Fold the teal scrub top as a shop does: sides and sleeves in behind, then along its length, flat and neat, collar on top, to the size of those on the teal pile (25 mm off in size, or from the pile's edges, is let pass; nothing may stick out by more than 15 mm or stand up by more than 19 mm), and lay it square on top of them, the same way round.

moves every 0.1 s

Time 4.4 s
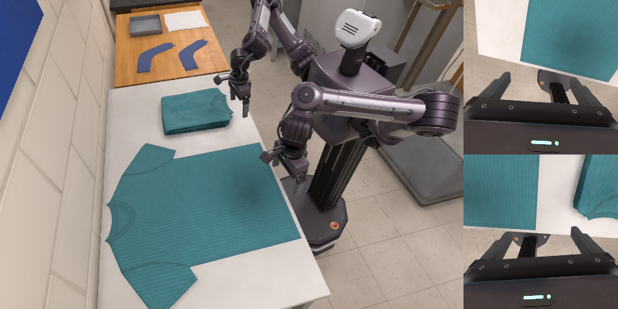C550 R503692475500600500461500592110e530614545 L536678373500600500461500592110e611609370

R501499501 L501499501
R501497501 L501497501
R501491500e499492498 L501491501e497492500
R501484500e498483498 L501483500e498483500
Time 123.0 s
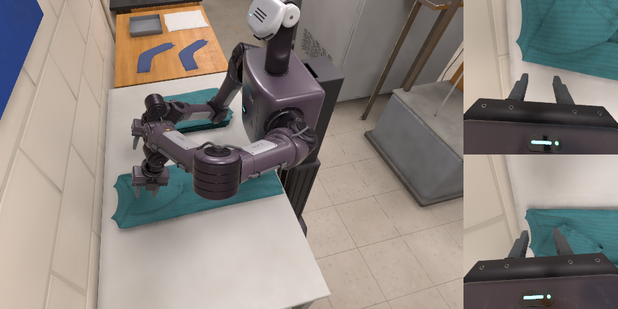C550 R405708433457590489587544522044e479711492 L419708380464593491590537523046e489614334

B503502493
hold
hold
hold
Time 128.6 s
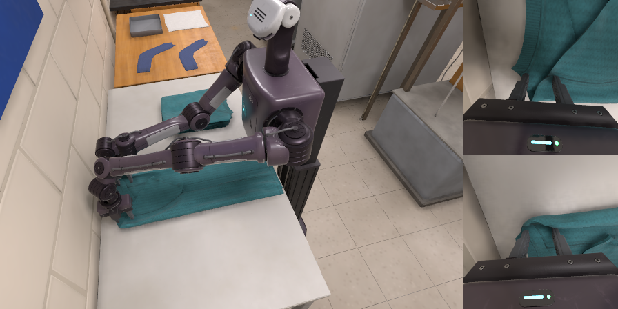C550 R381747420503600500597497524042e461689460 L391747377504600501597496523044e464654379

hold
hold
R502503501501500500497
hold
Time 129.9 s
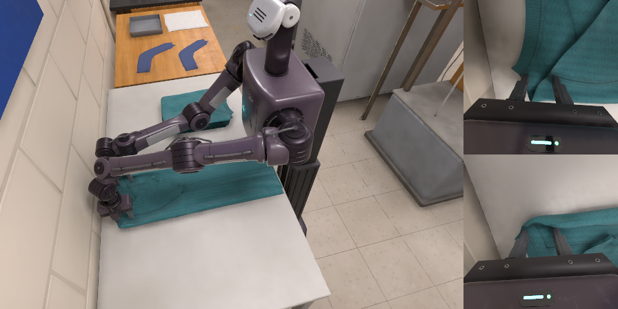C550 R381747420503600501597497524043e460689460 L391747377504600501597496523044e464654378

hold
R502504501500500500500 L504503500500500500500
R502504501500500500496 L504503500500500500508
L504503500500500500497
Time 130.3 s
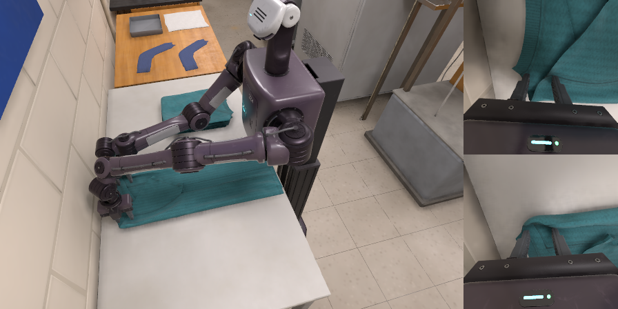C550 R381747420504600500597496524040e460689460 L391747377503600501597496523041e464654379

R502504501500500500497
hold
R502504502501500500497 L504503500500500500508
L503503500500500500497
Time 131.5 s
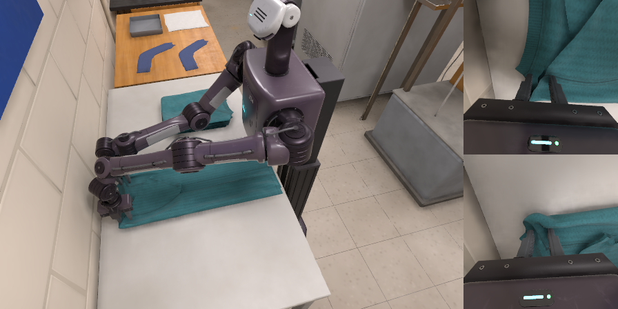C550 R382747420504600500597496523024e460689460 L391747377504600501597496523030e464655379

R501504501500500500497 L503503500500500500497
hold
R502503501500500500497 L503503500500500501497
hold
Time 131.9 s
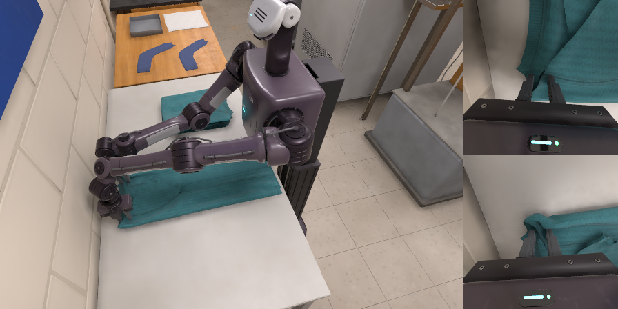C550 R382747420504600500597496523019e460689460 L391747377503600501597496523025e464654378

R501503501500500500497 L503503500500500500497
hold
R501504501500500500497 L503503500499500500497
hold
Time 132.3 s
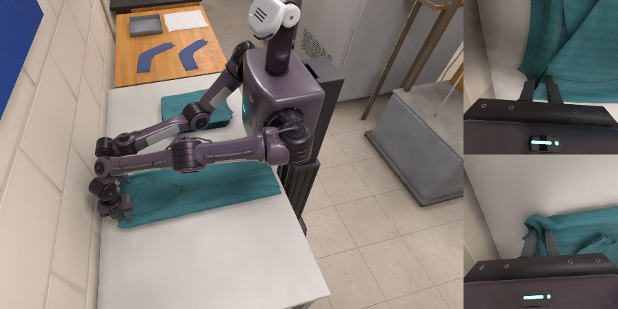C550 R382747420504600500597496523015e460689459 L391747377504600501597496523021e464654379

R501503501500500500497 L503503500500500500497
hold
R501504501500500501497 L503503500500500500497
hold
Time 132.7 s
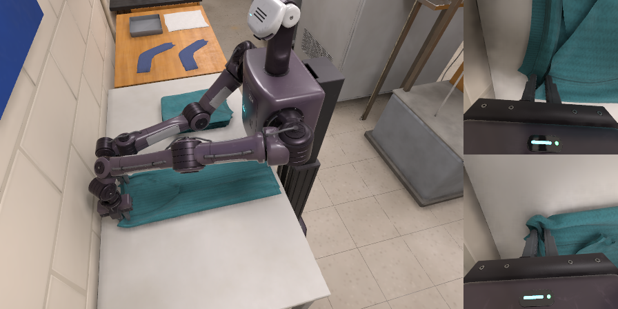C550 R382747420503600500597497523011e461689460 L391747377504600501597496523016e464655379

R501503502 L503503500500500500497
hold
L503503500500500500497
R501504501
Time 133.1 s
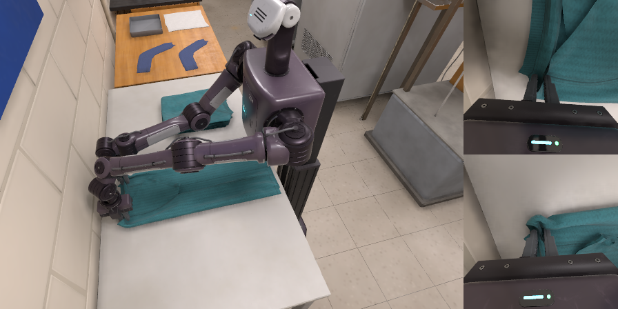C550 R382747420503600500597497523011e461690460 L391747377504600501597496523012e464655379

L503503500500500500497
hold
hold
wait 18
R502503502500500500496 L503503500500500500497
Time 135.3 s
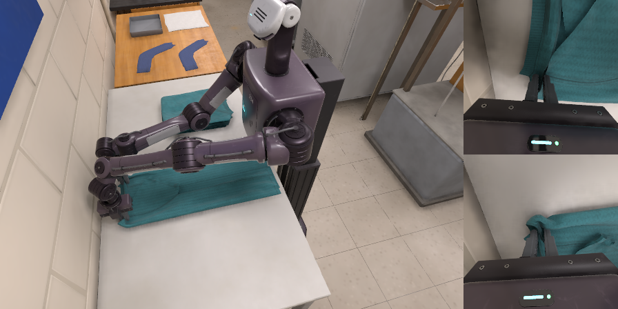C550 R382747420503600500597497523011e461689460 L391747377504600501597496523009e464655379

hold
hold
hold
R501503501501500500497 L504502500499500500497
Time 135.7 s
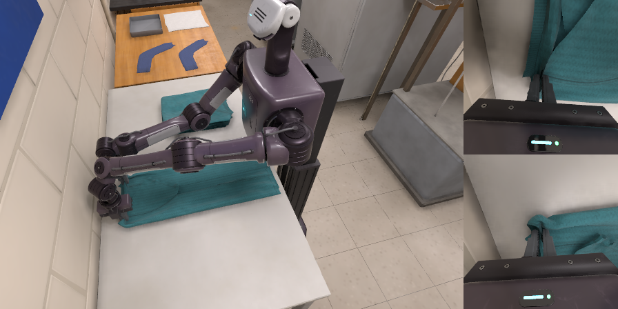C550 R382747420503600500597497524007e461690460 L391747377504600501597496523004e464655379

R501503501501500500497
L504503500500500500497
hold
hold
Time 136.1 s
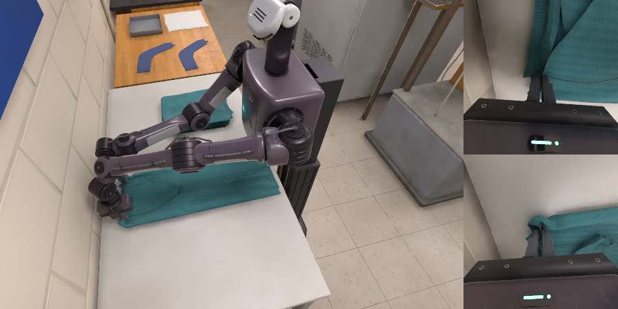C550 R381747420503600501597497524005e460689460 L391747377504600501597496523004e464655379

R502501502500500500497 L505500500500499501500
R503497502499500502500 L506497500499499503500
R504491502499500504500 L507492500499500504500
R505485502499500505500 L508485500499500505500
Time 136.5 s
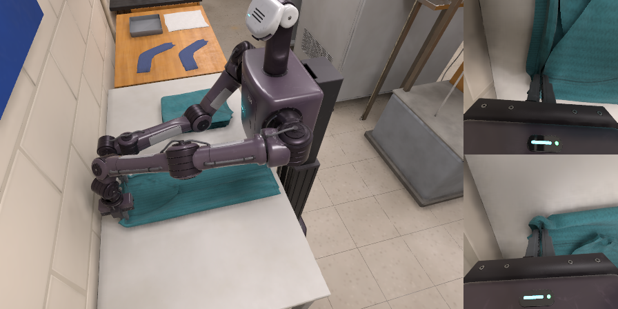C550 R382745420500600500597501524004e463693461 L392745377499600500597501524004e464650371

R507481502499500506500 L508480500498500506500
R508480503498500507500 L509478501498500507500
R508480504498500507500 L510479503498500508500
R508480503498500507500 L509480503498500507500
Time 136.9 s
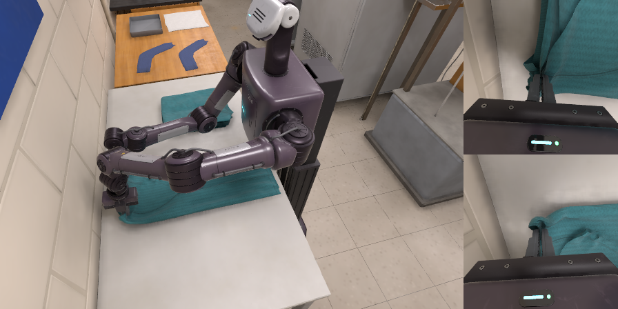C550 R385736421489599497597511523004e467699466 L395736378488599497596512524004e468639355

R508480503498500507500 L509480503498500507500
R509481503498500507500 L510480503498500507500
R510481503499500508500 L511480503498500507500
R511481503499500508500 L511481503498500507500
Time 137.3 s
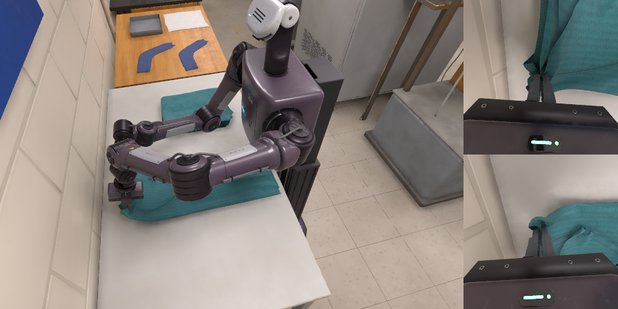C550 R389728422477597495595523523004e471704472 L399727379477597494594523523004e473633345

R511481504498500507500 L511482504498500507500
R512481504498500507500 L512482504498500507500
R512482503498500507500 L513482503498500507500
R512482504498500507500 L512482503498500508500
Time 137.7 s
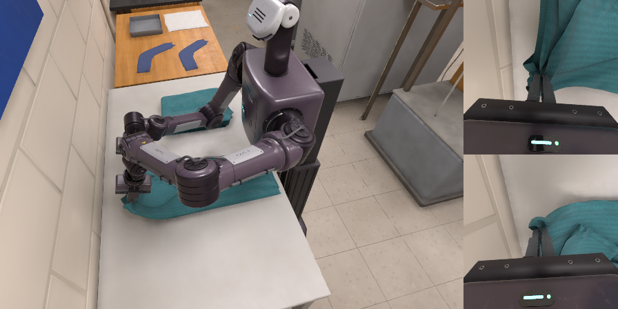C550 R394720423467594492591534522004e473707478 L404719380466594492591535523004e477628339

R513483504498500507500 L512483503498500507500
R513483503498500507500 L513483503498500506500
R512483504498500507500 L513483504498500506500
R513483504499500506500 L513483504498500507500
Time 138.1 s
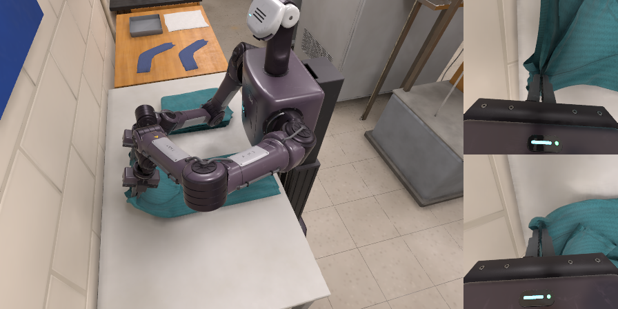C550 R399712424457590489587544521004e474708485 L410712381457590490587544522004e482625334

R514484504499500506500 L514483504498500507500
R514483504498500507500 L515483503498500507500e508490495
R515484504498500506500 L515485504498500506500
R516484505498500506500 L515485504498500506500
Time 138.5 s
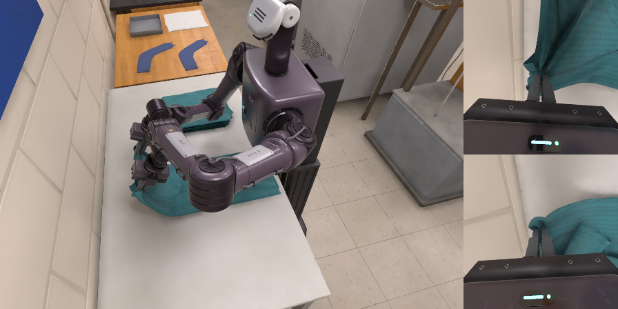C550 R405705426449585487583552520004e474708493 L416705383448585487582553520004e485621332

R515485505498500507500 L515485504498500506500
R515486505499500507500 L516485505498500507500
R516486504499500506500 L516485504498500507500
R516486504498500506500 L516486504499500506500e504491501
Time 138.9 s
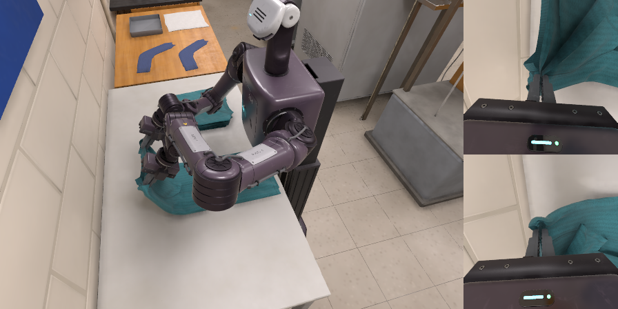C550 R412699427441579486577561519004e472706502 L422698384440579486577562519004e488618330

R517486505498500505500 L517487504499500505500e505483505
R517487505499500505500 L517487505498500505500e504479509
R517488505499500505500 L518488505498500505500e503478512
R517487505499500505500 L518488505498500505500e504477513
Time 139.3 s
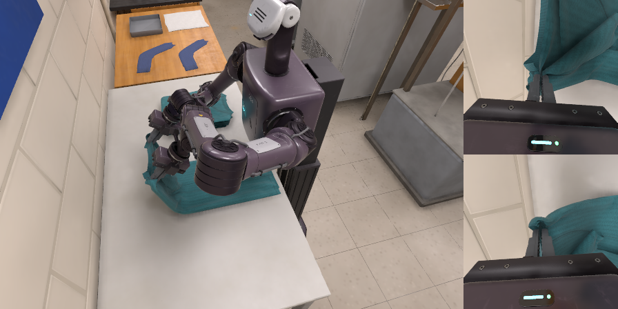C550 R419693429435574484572567517004e470702510 L430693386434574484572568517004e490609333

R518488505499500505500 L518488505499500505500e505476515
R518489505499500505500 L518489504499499505500e505476517
R517490504498500505500 L517490504499499504500e503481516
R515491504499500504500 L515492504498500503500e503484516
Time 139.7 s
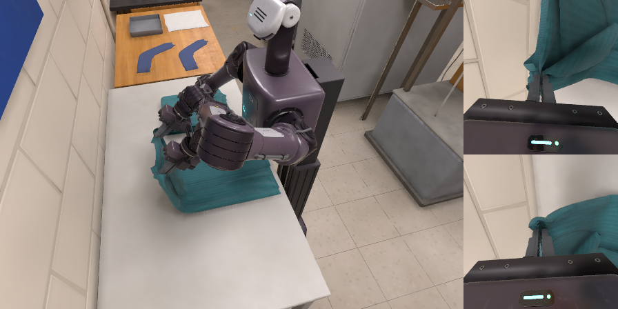C550 R426689431430569483567573516004e467696517 L437688388429569483567573517004e493599340

R512493503499500503500 L511493503499500503500e503485514
R508496501 L508496502499500502500e503489511
R504498500 L505498501e502494506
R502499500 L502499500500500501500
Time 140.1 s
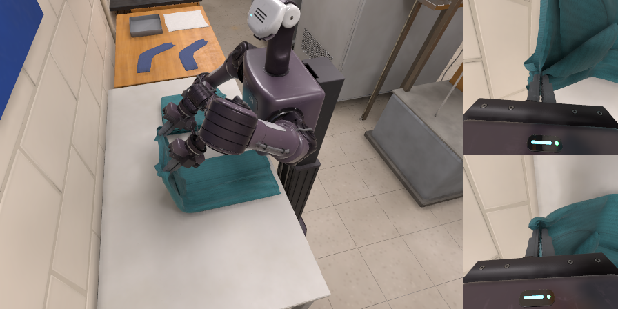C550 R429687432429568482566574516004e465694519 L440687389428567482565574516004e494593345

R501499500500500501500
hold
hold
hold
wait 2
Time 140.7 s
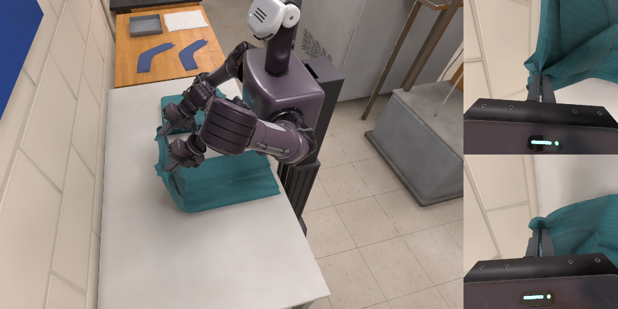C550 R429687432428567482565574516004e465694519 L440687389428567483565574516004e494593345

R502499499 L499500500
hold
hold
R501499500
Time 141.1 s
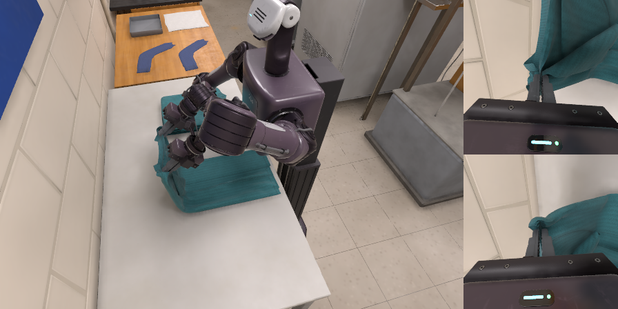C550 R429687432428567482566574516004e465694519 L439687389428567483565574516004e494594345

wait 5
R501499500
L500499500
R500499500 B499500500
R499499499 L499499500 B498500500
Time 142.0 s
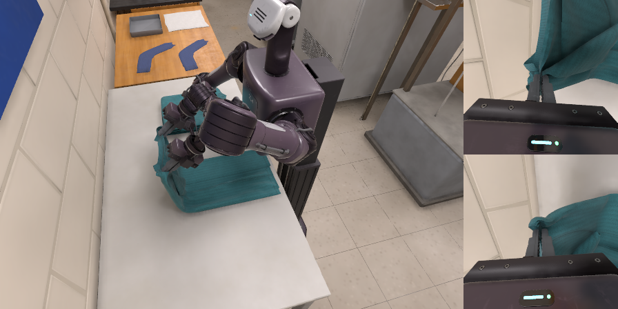C550 R429687431428567482566574516004e465694519 L439687389428567483565574516004e494594345

R499499499 L499499500 B497500500
R498499500 L499499499 B497500500
R498499500 L498500499 B496500500
R497500499 L497500499 B495500500
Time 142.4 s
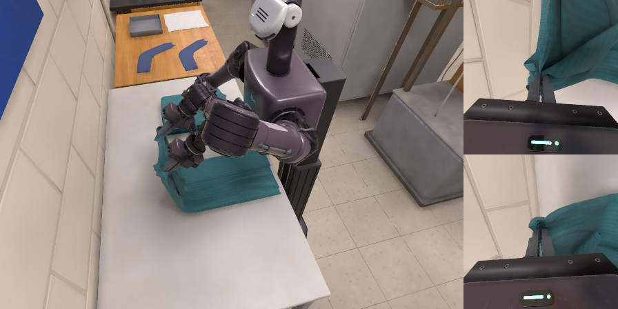C550 R429687432428567482566574516004e467695518 L439687389428567483565574516004e496594345

R496500499 L496499499 B495500500
R496499499 L496499499 B494500500
R495499498 L495499498 B493500500
R494499498 L495499498 B493500500
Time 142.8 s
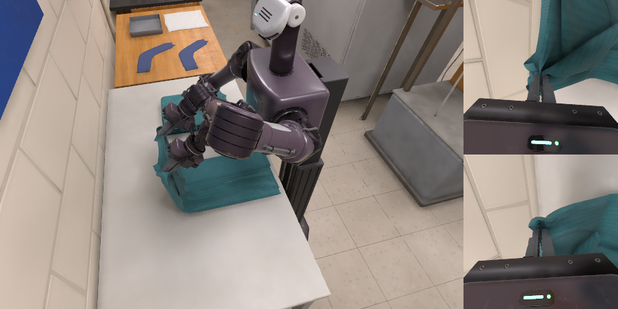C550 R429687432428567482566574516004e470696518 L439687389428567483565574516004e498595344

R494499498 L494499498 B492500500
R493499498 L492499498 B491500500
R493499498 L493499499 B491500500
R492499498 L493499498 B491500500
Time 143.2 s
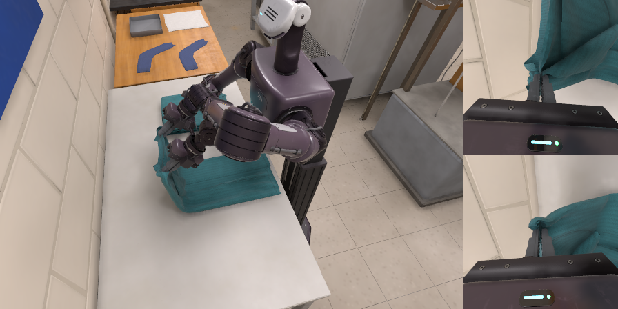C550 R429687431428567482566574516004e474697517 L439687389428567483565574516004e502596344

R491499498 L491499498 B490500500
R491499498 L491500498 B489500500
R491499497 L491499497 B489501500
R490499497 L491498497e500501498 B488501501
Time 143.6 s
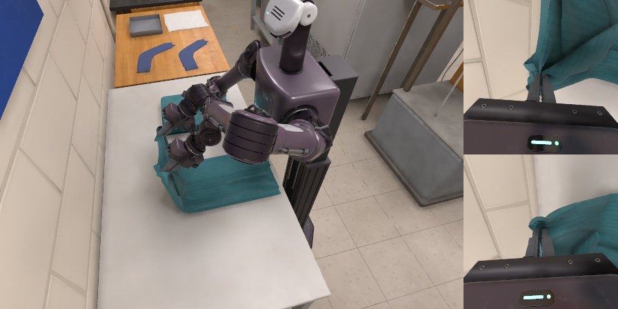C550 R429687431428567482566574516004e479698515 L439687389428567483565574516004e506598343

R489499497 L489499497 B488500501
R490499497 L489499497 B487500500
R489499498 L488499497 B487500500
R488499497 L488499498 B486500500
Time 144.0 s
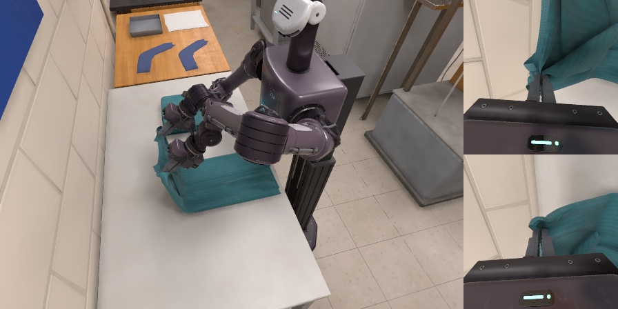C550 R429687431428567482566574516004e484700513 L439687388428567482565574516004e511599343

R488499497 L488499497 B486500500
R487499497 L488499497 B485500500
R487498496 L488499497 B485500500
R487498497 L487499496 B485500500
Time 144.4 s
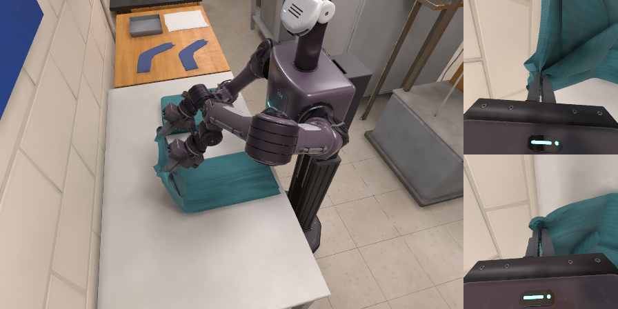C550 R429687431428567482566574516004e491701510 L439687389428567482565574516004e517601344

R487499497 L486499496 B485500500
R486499497 L486499497e496502502 B484500500
R485499497 L486499497e496501503 B484500500
R486499497 L486498497 B484500500
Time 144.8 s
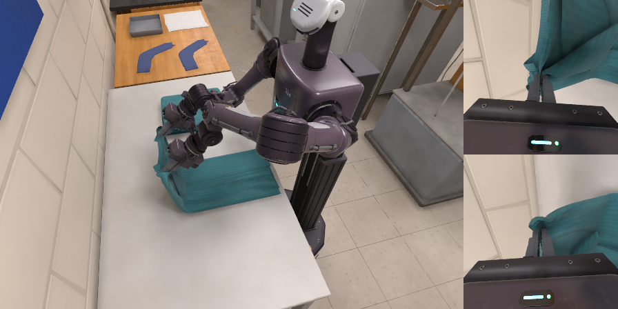C550 R429687431428568482566574516004e498702507 L439687389428567482565574516004e522601346

R486499496 L486499496 B483501501
R485498496 L485499496 B483501501
R485498496 L486499496 B483500500
R485499496 L485499496 B483500500
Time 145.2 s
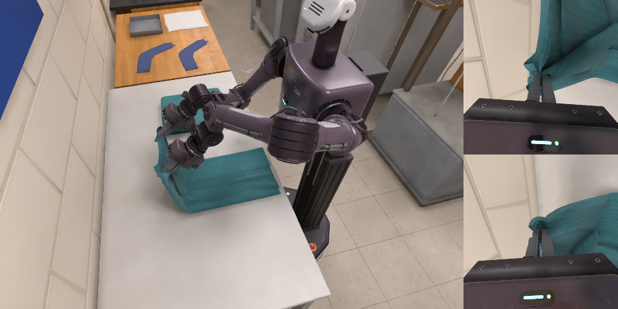C550 R429687431428567482566574516004e505703503 L439687388428567482565574516004e528603348

R485499497 L484499497 B483500500
R485499497 L485499497 B483500500
R485499497 L485499496 B483500500
R485499497 L485498496e494502506 B483500500
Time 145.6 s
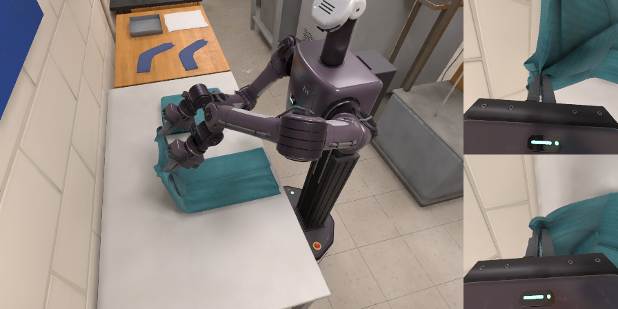C550 R429688431428568482566574516004e511703499 L439687388428567482565574516004e533605350

R485498496 L485499496 B483500500
R485499496 L485499496 B483500500
R485499497 L485499496 B482500500
R485498496 L485499497 B482500501
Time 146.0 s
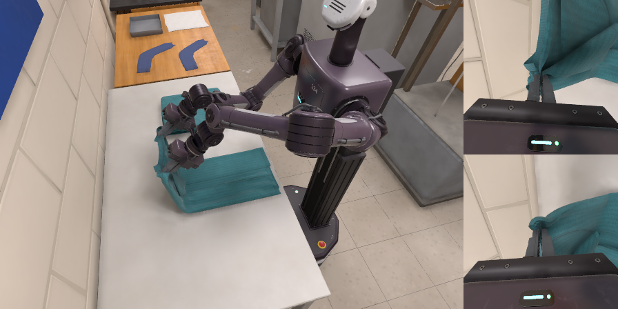C550 R429688431428568482566574516004e518701495 L439688388428567482565574516004e538606354

R485498497 L486498497 B483500501
R486499497 L486498497 B484501500
R485499497 L485499496 B484501500
R485499496 L485499496 B484500500
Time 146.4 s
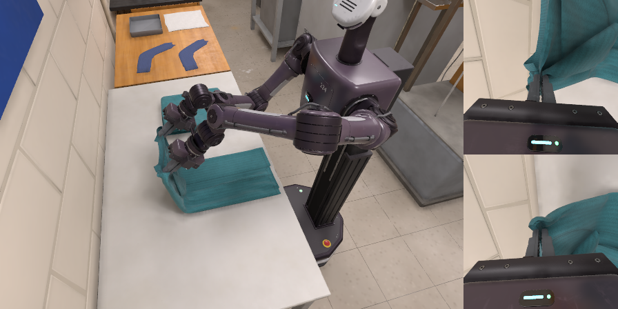C550 R429687431428567482566574516004e523699492 L439687388428567482565574516004e543609357

R486499496 L486499496e492504509 B483500500
R487498498 L487498498 B484500500
R488498498 L487497497 B484500500
R486499497 L487499497 B485500500
